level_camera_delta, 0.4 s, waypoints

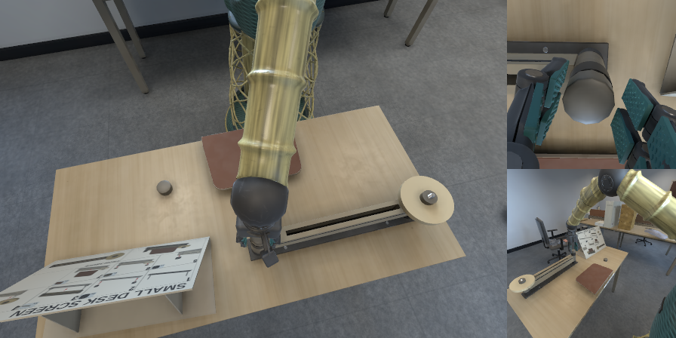R 3 605 145, -1 100 0, -100 -1 5, 52. Base. Camera 1507, -1 89 46, 100 1 0

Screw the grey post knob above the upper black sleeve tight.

R500501500500465500500 B501500500
